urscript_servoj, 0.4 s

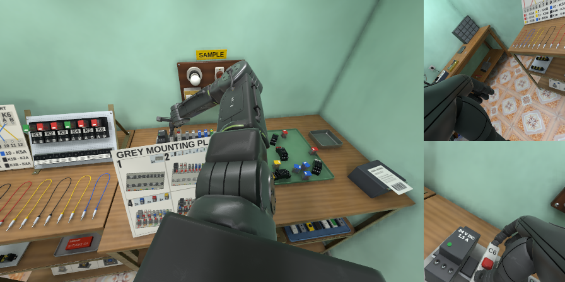R joints -21 98 -18 86 48 -28 108, 434 -644 878, 28 10 -95, 40 -92 2, 26, tips 16 12 105, 15 64 105, 6 38 53, -8 36 47, -19 35 43. L joints 140 61 -123 114 87 -68 52, 506 259 1161, 0 0 -100, -100 0 0, 81, tips 13 10 103, 18 -89 104, 3 -90 105, -11 -90 102, -24 -88 86. Torso joints 731. Base. Head -75 43. Camera 72 -79 1407, 19 -71 -68, -97 -26 0
servoj([-0.3650, 1.7158, -0.3182, 1.4936, 0.8301, -0.4942, 1.8908]) # right
rq_move(174) # right
set_thumb([0.016, 0.012, 0.105]) # right
set_index([0.015, 0.064, 0.105]) # right
set_middle([0.006, 0.038, 0.053]) # right
set_ring([-0.008, 0.036, 0.047]) # right
set_little([-0.019, 0.035, 0.043]) # right
servoj([2.4497, 1.0590, -2.1446, 1.9946, 1.5233, -1.1880, 0.9121]) # left
rq_move(0) # left
set_thumb([0.013, 0.010, 0.103]) # left
set_index([0.018, -0.089, 0.104]) # left
set_middle([0.003, -0.090, 0.105]) # left
set_ring([-0.011, -0.090, 0.102]) # left
set_little([-0.024, -0.088, 0.086]) # left
set_torso([0.731])
set_base([0.000, 0.000, 0.0000])
set_head([-1.3089, 0.7510])

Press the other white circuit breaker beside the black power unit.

servoj([-0.4023, 1.5800, -0.1761, 1.4560, 0.8108, -0.5646, 1.7524]) # right
rq_move(222) # right
set_thumb([0.016, 0.041, 0.097]) # right
set_index([0.016, 0.036, 0.097]) # right
set_ring([-0.009, 0.036, 0.047]) # right
set_little([-0.018, 0.035, 0.043]) # right
servoj([2.4451, 1.0467, -2.1434, 1.9852, 1.5264, -1.1862, 0.9131]) # left
set_base([0.000, 0.000, -0.0001])
